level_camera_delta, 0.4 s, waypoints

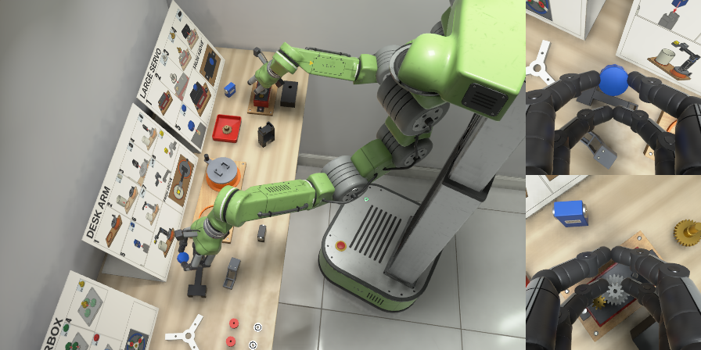R -49 1201 1067, -39 84 38, 69 -1 72, 0, tips 18 -9 146, 18 5 146, -18 15 146, -18 -13 146. L -218 1122 417, -51 85 -14, -27 0 96, 23, tips 18 20 146, 18 -20 146, -18 -7 142, -18 7 142. Base. Camera 1276, -2 86 50, 100 3 0

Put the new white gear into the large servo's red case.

R500501500500500500528t500486501i500517501m500507500r500491500 L500500500500500500485t500488495i503516494m500502499r500498499 B500500500
